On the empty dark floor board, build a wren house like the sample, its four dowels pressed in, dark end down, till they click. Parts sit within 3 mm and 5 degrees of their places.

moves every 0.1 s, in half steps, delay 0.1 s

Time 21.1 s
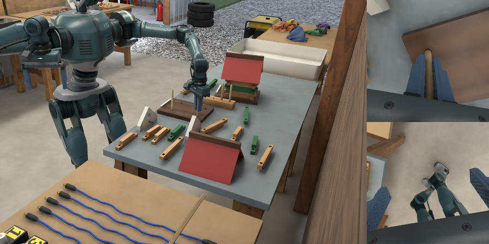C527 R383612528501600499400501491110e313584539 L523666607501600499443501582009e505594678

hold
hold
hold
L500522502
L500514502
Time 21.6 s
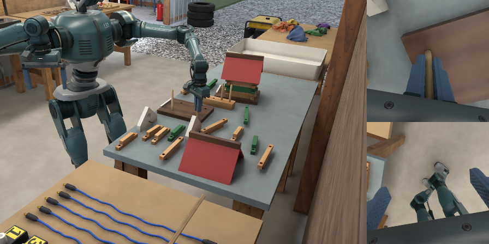C527 R383612527501600499400501491110e313584539 L523667607501600500444501583009e505595678

L500508502
L500502502500500500519
hold
L500498500
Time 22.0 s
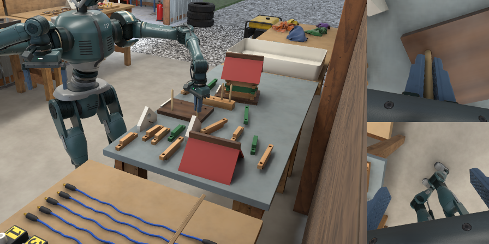C527 R384612527500600499400500491110e314584539 L523667607501600500444501583019e505595678

hold
L500494500
L500472500
L500442498
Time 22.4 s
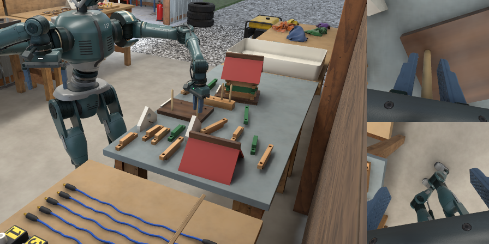C527 R384612527500600499400500491110e314584539 L523666607501600500444501583028e505594679

L500406498
L505386503500498500500
L527398532500488500500
L550426564501478502500
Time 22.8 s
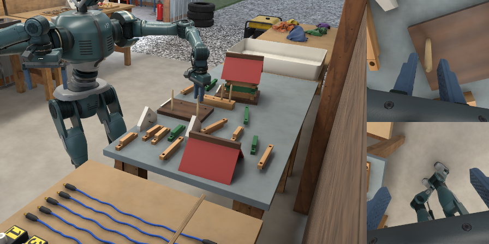C527 R383612527500600499400500491110e314584539 L523646608502600499443502582028e505585682

L569458592501468502500e499480568
L578478605500464500500
L582488608500462500500
L582488608500462500500
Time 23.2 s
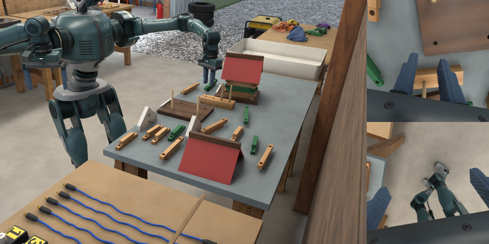C527 R384612527500600499400500491110e314584539 L538638628501600500425501566028e505583697

L578492605500462500500
L570504596500466500500
L546528561500478500500
L520544526
